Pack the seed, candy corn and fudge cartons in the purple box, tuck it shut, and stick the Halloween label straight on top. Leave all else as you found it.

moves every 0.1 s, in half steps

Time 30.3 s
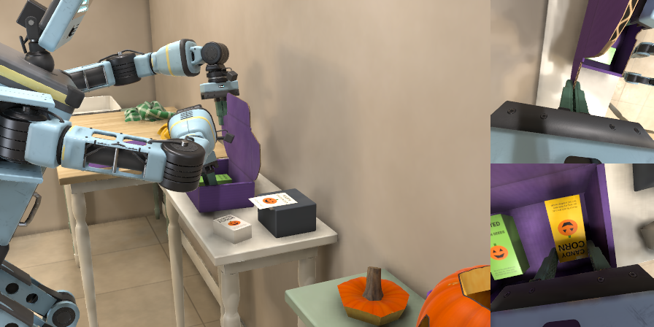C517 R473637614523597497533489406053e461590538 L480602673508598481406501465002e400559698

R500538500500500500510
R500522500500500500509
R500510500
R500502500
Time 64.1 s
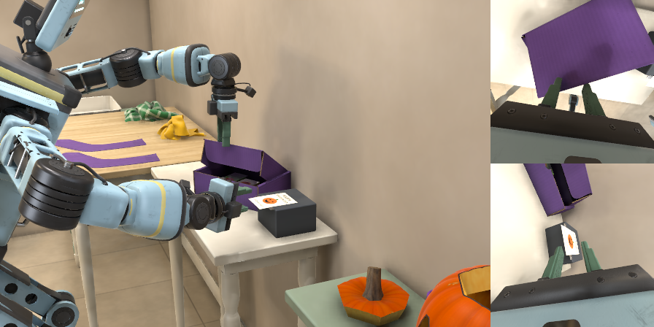C517 R497618560553519582522403508035e422576461 L481605631495600499530501405040e414553661

R516510504
hold
hold
hold
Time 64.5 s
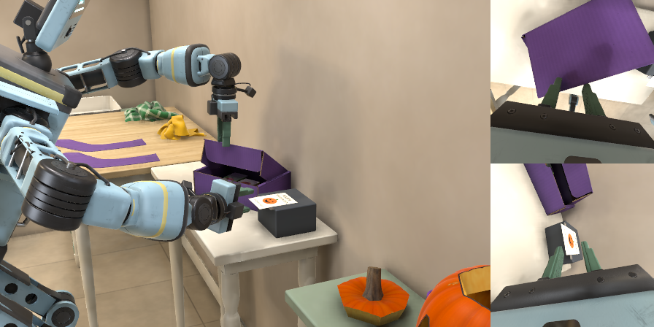C517 R498619560553519582522403508035e423577461 L481605631495600499530501405040e414554661

L526518515501492492510
L515510511500504494520
L506506502499500497500e497490512
L492492492500496500511
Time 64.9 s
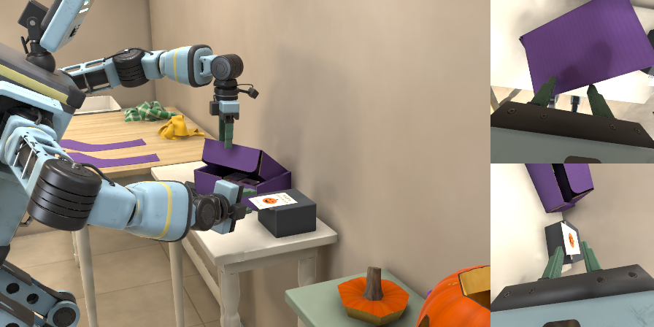C517 R499620561553520582523403508035e423577461 L482606632494600499527501404060e414553662

R498498499 L492490494501506498500
L495496496501522498500
L502500501500520500500
L502502501500508500500
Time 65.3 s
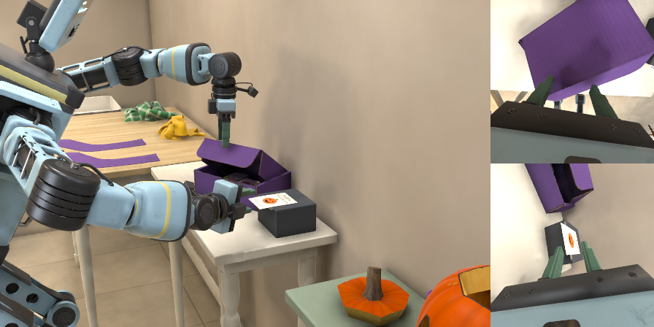C517 R499619561553519582523403508035e423577461 L481605631494600500517501401069e414552662

hold
hold
hold
L495500502506514496500
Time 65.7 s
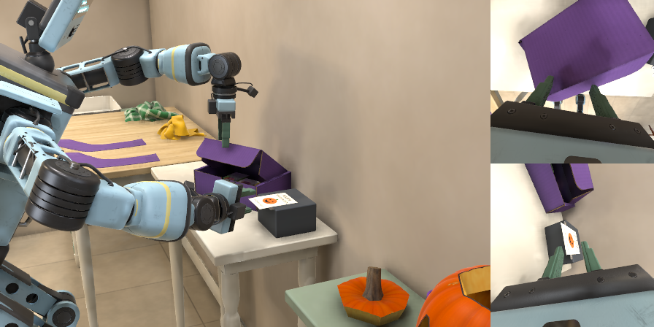C517 R499619560553519582523403508035e423577461 L481605631495600500516501401069e414552662

L490500504513528490500
L487498505519538486500
L487498505521542485500e485470526
L487500505521544485500e482468527
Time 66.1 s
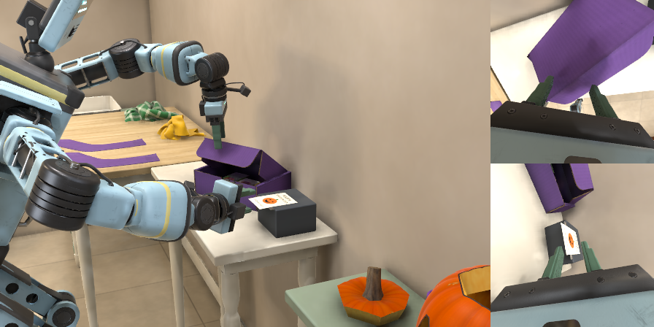C517 R499619561553519582523403508035e423577461 L478605633507599514488515402069e412547668

L487502505520544484494
L487504505520544484500
R500500500500500500503 L488504503521542487495
R500500506497500501500 L490502502515532489500
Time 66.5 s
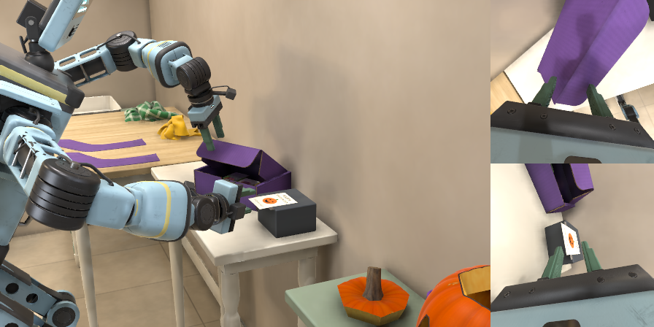C517 R499619561553520582523403509038e423577461 L476605633524594523461531413058e408542673

R497500512494500504500 L493502501509522493500
R493502517494500504500 L497502503507516494500
R496502516494502504500 L496504500507514494500
R496502516494500504500e509496504 L496502500509514495500e492490503
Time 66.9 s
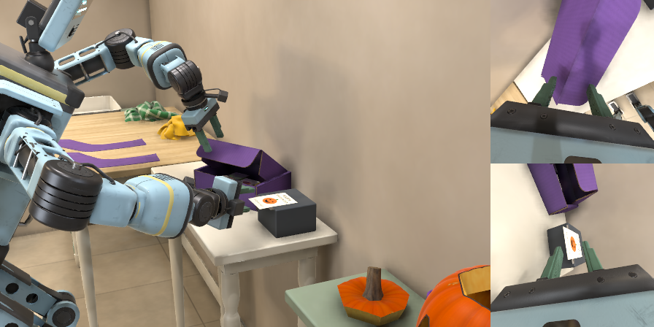C517 R498619564553525581525404513038e424577462 L474606634531592525452538421058e407541676

R491500516494498504500 L496502500506512496500
R493498510 L497500501503508497500
R496502505497500501500
Re497506497
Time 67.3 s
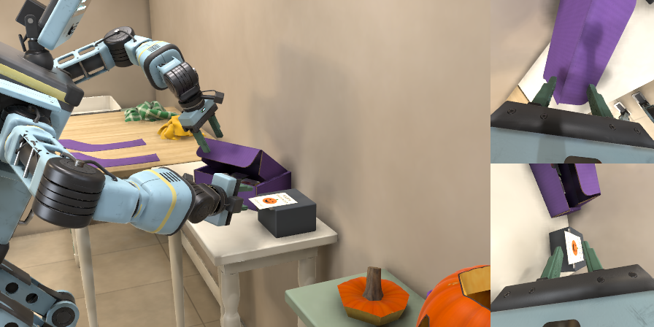C517 R497619566552527581527405515038e425576462 L474606634534590526449541424058e406540677

hold
Re494512498
hold
L500502500
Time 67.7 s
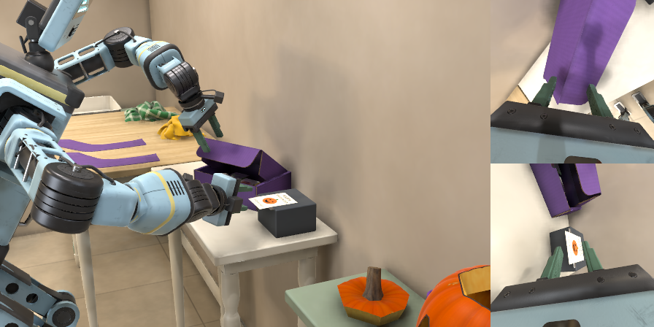C517 R497620565552528581527405515038e424578462 L474606634534590526449541424058e406540677

R501498503
R499498502
Re496508498
Le500494496
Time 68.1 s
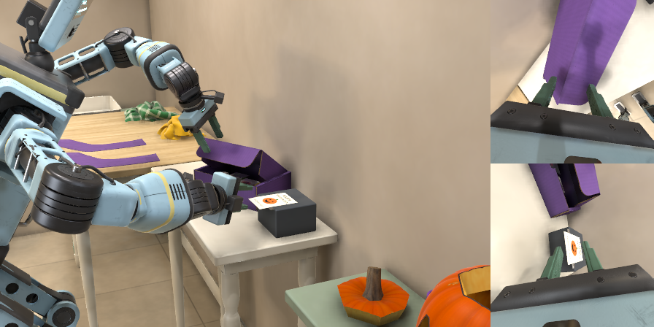C517 R497619565553528580527405515038e424579462 L474606634534590526449541424058e406540677

hold
hold
hold
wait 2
R500498500
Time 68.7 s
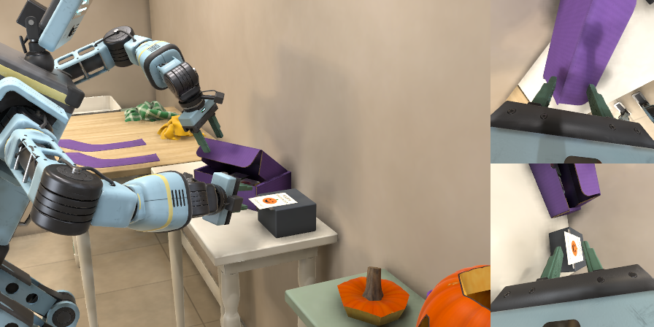C517 R497619565552528580527405515038e424579462 L474606634534590526449541424058e406539676

hold
R500498500501498498500e497512501
Re494512498
R500502500
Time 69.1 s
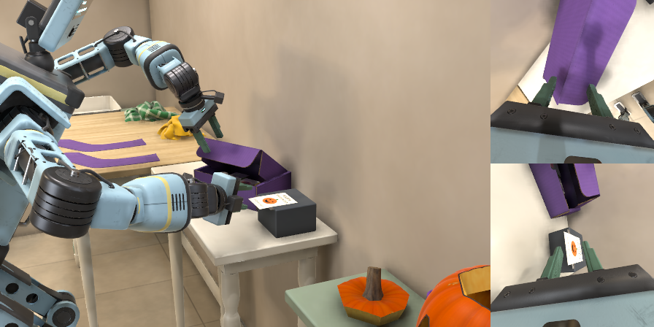C517 R497620565552528581526405515038e423580462 L474606634534590526449541424058e406539676

hold
hold
hold
Re498508499
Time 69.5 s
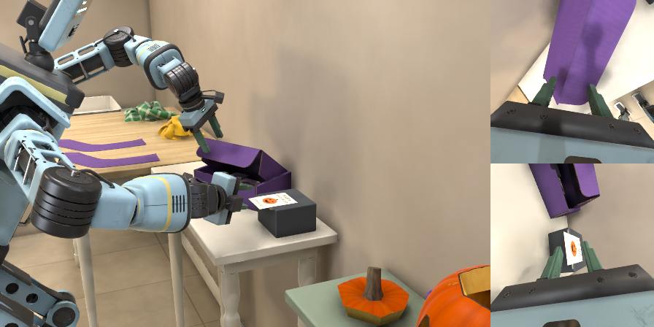C517 R497619565552527581526405515038e424580462 L474606634534590526449541424058e406539676

Re496510498
R502498501e496510500
Re497506501
R499500502500502500503e500502500 L500500500500500500496
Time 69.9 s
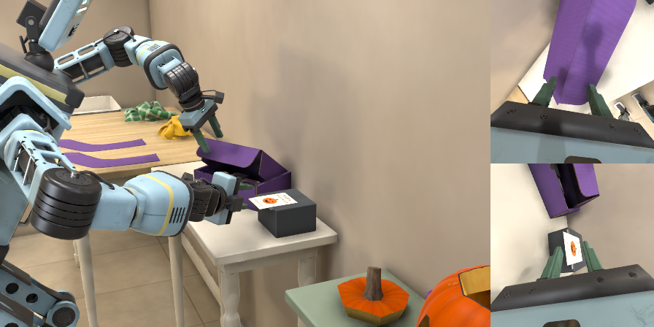C517 R497619565552527581526405515038e424581462 L474606634534590526449541424058e406539676

R495500517493502506500e506512507 L498502499503508497500
R487502540482502512500 L496502500509518495500
R476508566470498520505 L496504505510520491500
R462514590458494528500 L504508510509514489500
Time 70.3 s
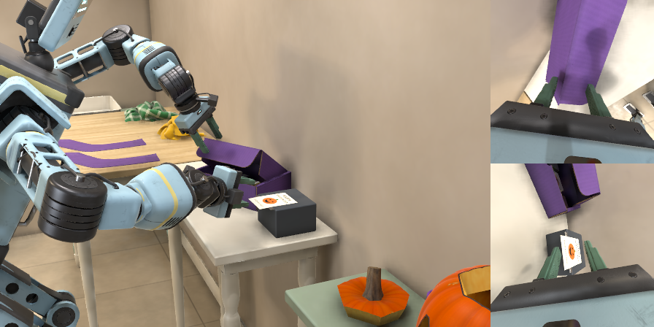C517 R498619570555536576532407521046e426583464 L473607634541587526443547433054e405538678

R452518603448492535506 L512512514506508485493
R456516594452492532500 L511512515507504483500
R476510572459498526506 L511508515510504482493
R488510558462500523500 L510506513511504485500
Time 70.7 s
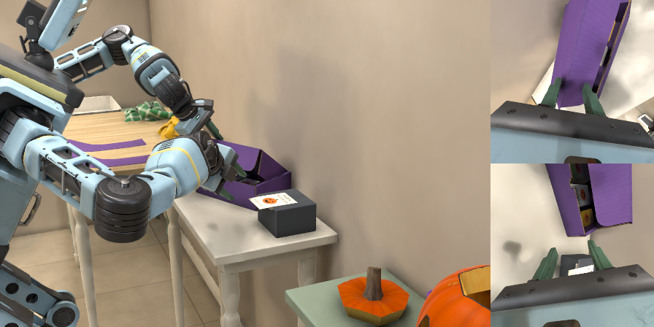C517 R490621590540569560549429550058e442591480 L476609637553580530447558438041e405538679

R490508554462500523506 L511504511507504488495
R496510550462502523500 L511504511508502491500
R500510546462502523509 L509502510507500494500
R503508538462500523500 L505502504503500497500
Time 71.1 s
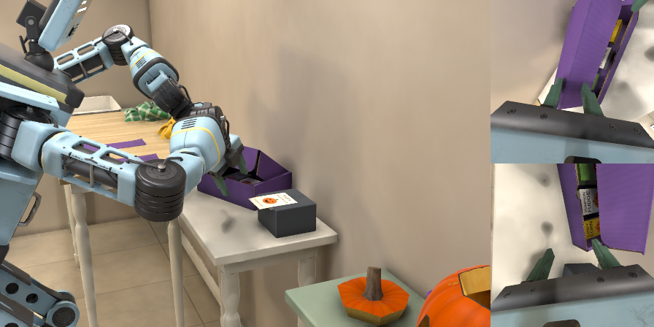C517 R489623600526589538559454567073e455591502 L477609639557575533450564442036e405538679

R507506529463500521507 L503502503
R508504521465500520500
R508502512471500516500
hold
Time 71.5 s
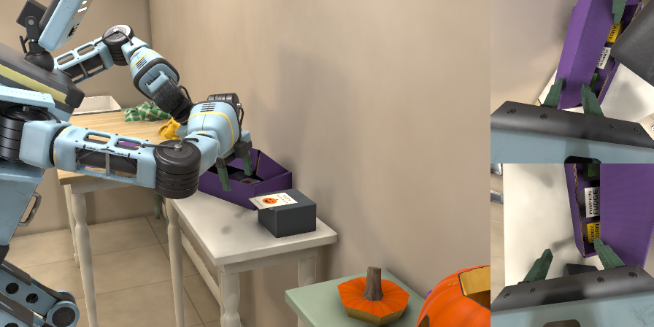C517 R491624604513598516563479575079e461586521 L478609639558575533450564442036e405539679

R502500501495500502500
R503502499500500500500
R502502501
hold
hold
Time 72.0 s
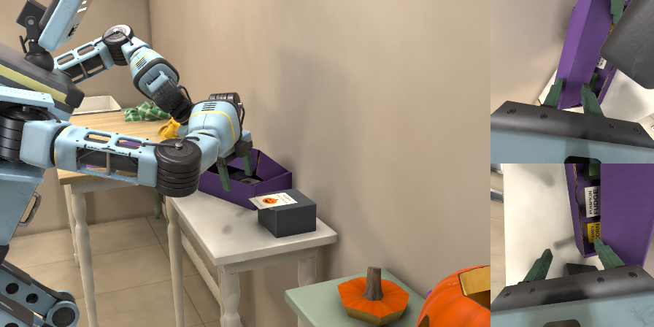C517 R491624604513598516563480575080e462586522 L478609639558575533450564442036e405539679

hold
R502514512503508497496
R503528523507514494500
R505542524505512493500e498516510
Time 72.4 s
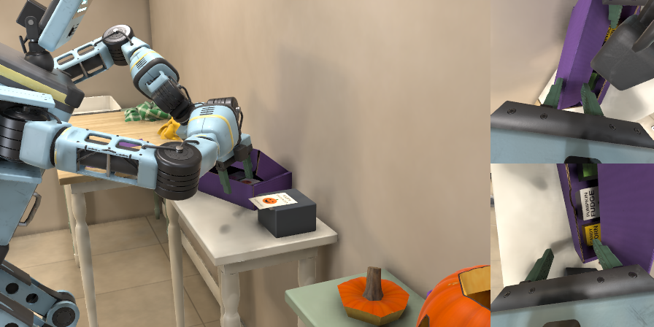C517 R491627606516597517567477571075e461588523 L478609639558575533450564442036e405539679

R507550518502508494500
R508550512501504498500
R508544508
R507532505
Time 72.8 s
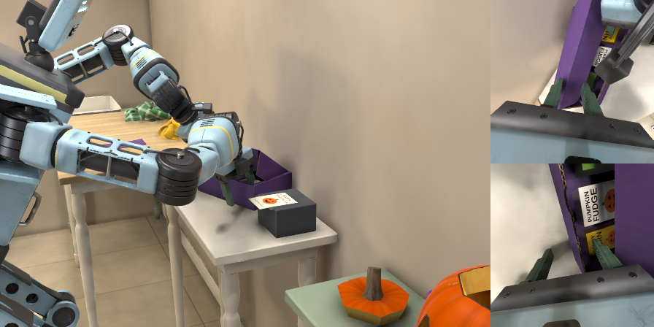C517 R493637609519597518569474568075e461592525 L478609639558575533450564442036e405539679

R503524503
R497512507
R491504511
R486502513
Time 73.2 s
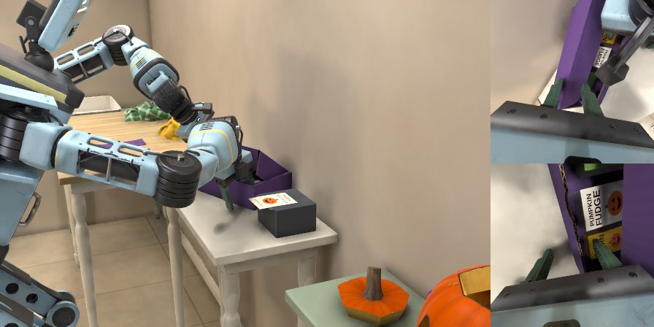C517 R492639610519596518569474567075e460593526 L478609639558575533450564442036e405539679

R486502512
R492502509
hold
hold
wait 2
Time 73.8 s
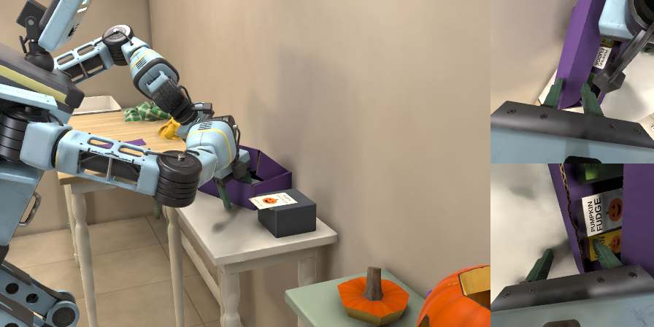C517 R491639612519596518569474568075e460594527 L478609639558575533450564442036e405539679

R499504502
R499506502
R496506505499496502500
R492506508499492502500
R490506509499488502500
R490502509499488502500
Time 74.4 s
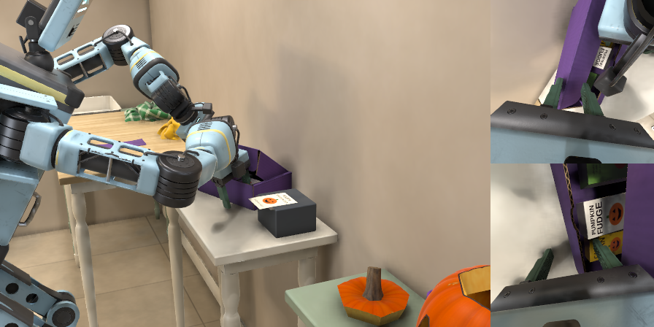C517 R490639613519596520566473570076e460594527 L478609639558575533450564442036e405539679

R492488503
R494468498497500501500
R496444483497506501500
R496432472499508502500
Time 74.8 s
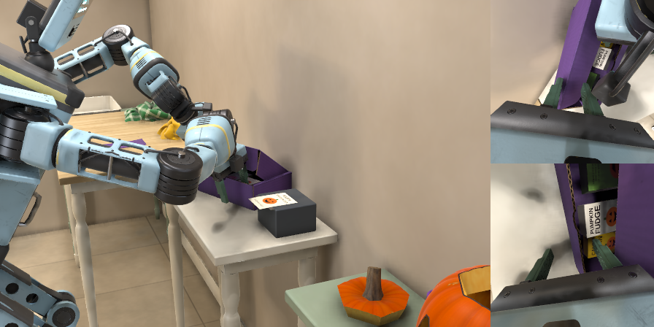C517 R489635613518597519565474571075e461591526 L478609639558575533450564442036e405539679

R496440472500508500500
R498456480500506500500
R499478491
R502488496
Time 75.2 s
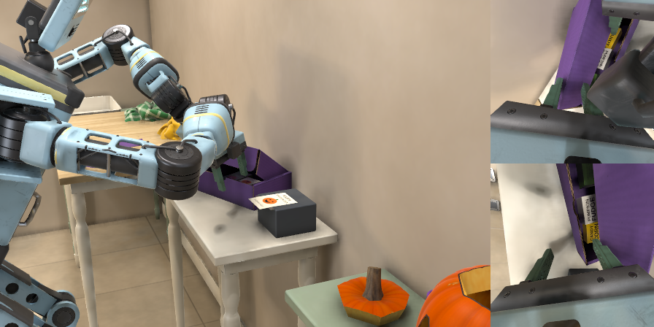C517 R488625607518597518569475568075e461588523 L478609639558575533450564442036e405539679

Re502490496
R502496501
hold
R502498501
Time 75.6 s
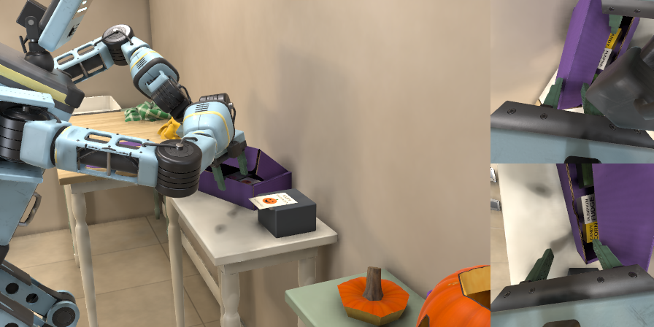C517 R488624607518597517569475568075e462587523 L478609639558574533450565442036e405538679

hold
hold
R504496486
R506494470500502500496
R517490455496502505500 L502504501499510502500e493496510
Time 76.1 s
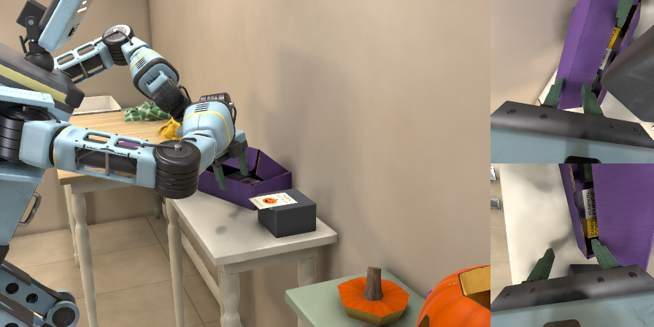C517 R489623603518597517569475568071e461586520 L477609639558575533450564442036e405539679

R526490450489500511493 L503504503497516503500
R538490457482500516500 L505506509498510506500
R543492466478500521496 L506510507501500509500
R539492475481500518500 L506516502503494512500
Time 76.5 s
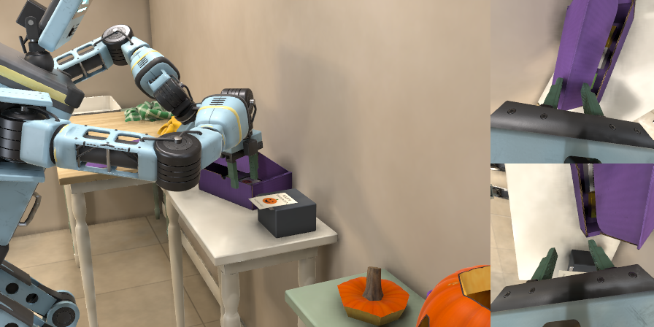C517 R496621594505600504571493570060e462583521 L478611640556578529444561444036e404539681

R529494482487500514500 L503520499505490515503
R515496491492500508500 L500522500504488517500
L500522500504490517500
R500500500 L500524500504490517500
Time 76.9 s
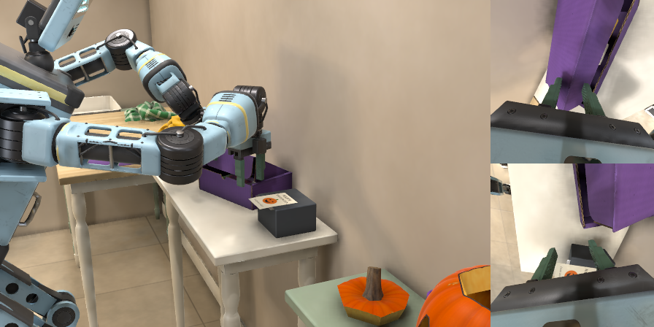C517 R499620593500600500571500570060e463581526 L478615640543583535441556442039e407542676

L500522500502492516500
L499522497497496512500
L497520497495498507500
L497518497494500504500
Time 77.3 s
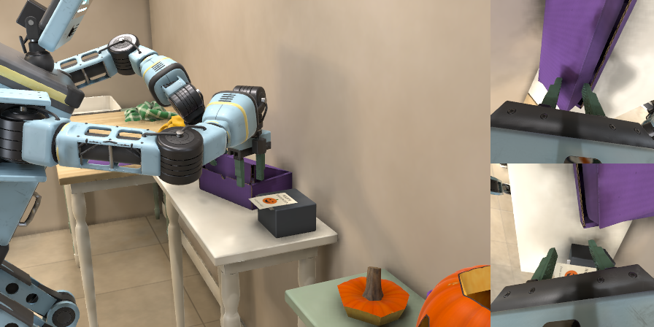C517 R499620593500600500571500570060e463581525 L477619639536586535439550439039e409545673

L497518497493500506518
L492514492486500513500e501510509
L489512489478500521528e498512514
L488506488477500523500
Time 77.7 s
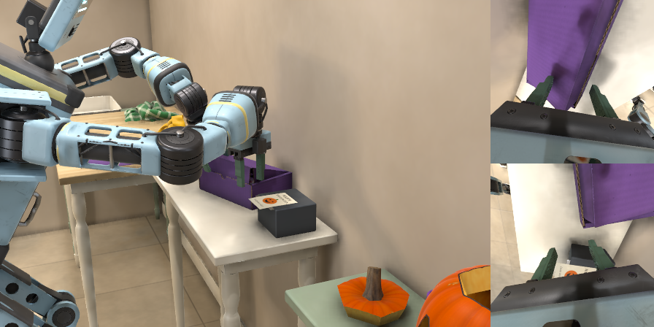C517 R499621593500600500571500570060e463580525 L475622637525593525434536434070e410547675

L488506488481500520500
L491508492488500512500
L496512494
hold
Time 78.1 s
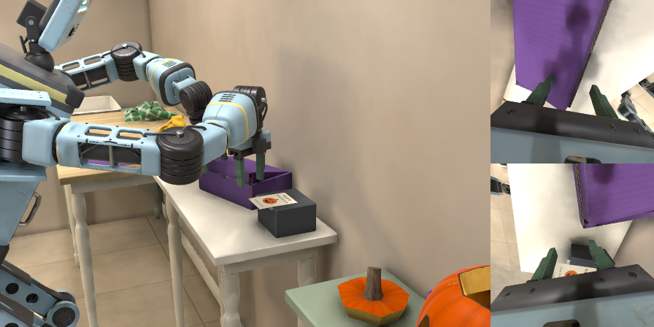C517 R499620593500600500571500570060e463581525 L474623636518596519431526432070e410550677

hold
hold
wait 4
R496498498
R494496498
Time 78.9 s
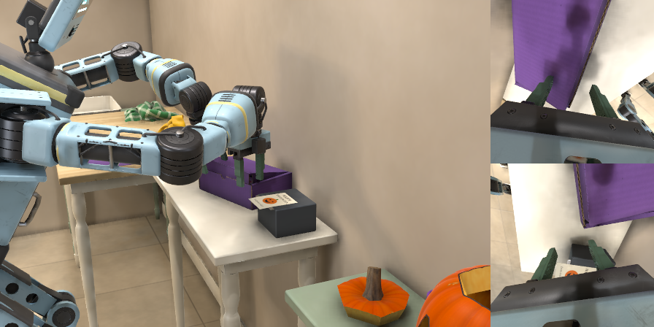C517 R499620593500600500571500570060e463581525 L474623636518596519431526432070e410551676

R494498498
hold
hold
hold
L498508499
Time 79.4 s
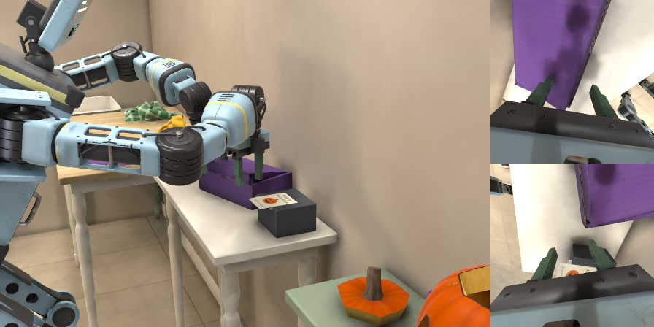C517 R498620592500600500571500570060e463581525 L474623636518596519431526432070e410551676

L498516499
L498526499
L498528499
L500530500
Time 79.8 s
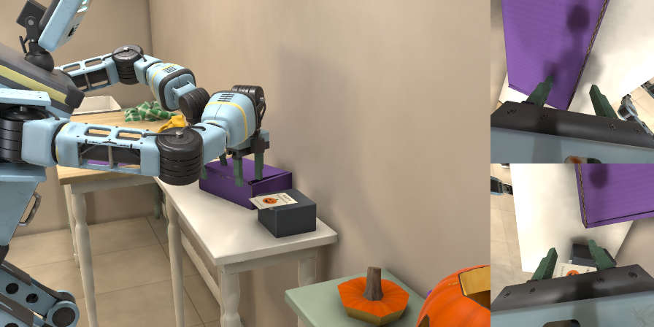C517 R498620592500600500571500570060e463581525 L474628635519596519431526432070e410553676

L500526500
L500516500
L500506500
L500496500
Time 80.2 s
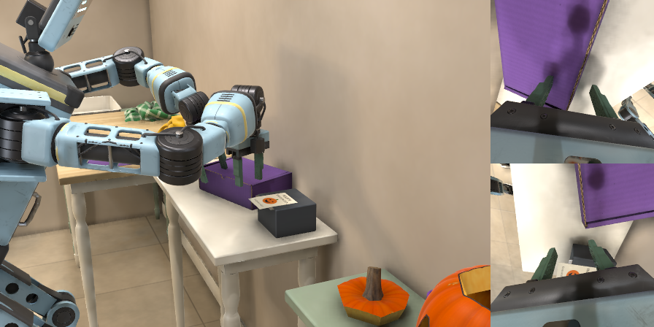C517 R498620592500600500571500570060e463581525 L474630635519596519432527432070e411554676

L500482500
L499464502497500501500e494478504
L499454502e493470501
L500458500
